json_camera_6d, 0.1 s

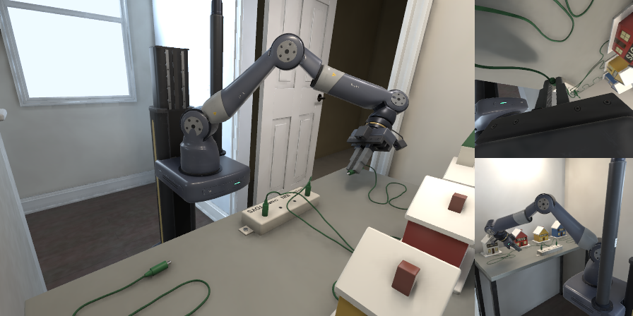R 325 28 670, -55 82 -16, 36 6 -93, 11. Base. Camera 309, 3 -94 -33
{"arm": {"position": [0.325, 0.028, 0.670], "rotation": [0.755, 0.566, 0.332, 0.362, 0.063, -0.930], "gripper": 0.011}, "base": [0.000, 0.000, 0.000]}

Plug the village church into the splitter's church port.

{"arm": {"position": [0.316, 0.031, 0.608], "rotation": [0.862, 0.499, 0.084, 0.163, -0.117, -0.980], "gripper": 0.000}, "base": [0.000, 0.000, 0.000]}
